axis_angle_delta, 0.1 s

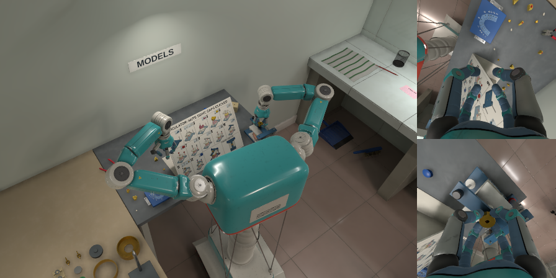R 359 -264 122, -1 0 -100, -100 -8 1, 22, tips 0 -16 123, 17 0 123, 0 19 123, -18 0 123. L 311 302 230, 0 0 -100, 12 99 0, 34, tips 0 23 123, 24 0 123, 0 -24 123, -23 0 124. Base. Camera -627 569 1474, 57 -30 -77, -45 -89 2

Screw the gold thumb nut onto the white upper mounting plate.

right position: 0.0 0.0 -0.4; gripper: 0.7; thumb: 0.0 1.1 -0.6; index: -1.6 0.0 -0.9; middle: 0.0 -1.7 -0.8; ring: 1.6 0.0 -0.8
left position: 0.0 0.0 0.0; gripper: 3.4; thumb: 0.0 -0.1 0.0; index: 0.0 0.0 0.0; middle: 0.0 0.0 0.0; ring: 0.0 0.0 0.0
base: 0.0 0.0 0.0
